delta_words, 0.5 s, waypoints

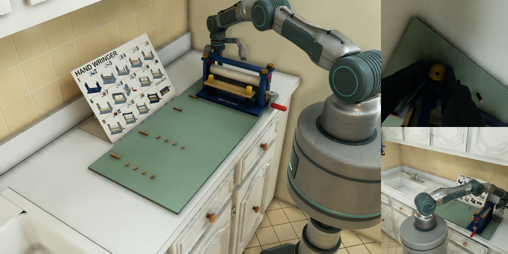R 116 813 1495, 3 99 -13, 98 -5 -21, 25. Base. Camera 852, -1 60 80, 100 2 0

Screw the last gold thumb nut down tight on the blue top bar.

R up 128 near 1 ccw 16 close 11 B500500500
